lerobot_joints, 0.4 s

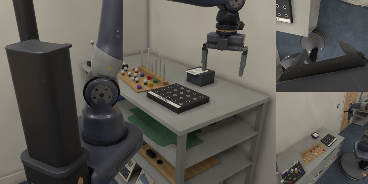R joints 53 18 84 0 79 -53, 305 -329 279, 0 0 -100, 0 -100 0, 110. Torso joints 527. Base. Camera -555 -490 556, 80 45 -39, 49 -87 -2
{"j1.pos": 53.2, "j2.pos": 17.7, "j3.pos": 83.6, "j4.pos": 0.1, "j5.pos": 78.7, "j6.pos": -53.2, "grip.pos": 100, "t1.pos": 527.2, "forward.pos": 0.0, "left.pos": 0.0, "turn_left.pos": 0.0}

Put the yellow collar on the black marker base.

{"j1.pos": 53.1, "j2.pos": 17.6, "j3.pos": 83.7, "j4.pos": 0.0, "j5.pos": 78.6, "j6.pos": -53.1, "grip.pos": 100, "t1.pos": 527.2, "forward.pos": 51.0, "left.pos": 111.5, "turn_left.pos": -10.8}
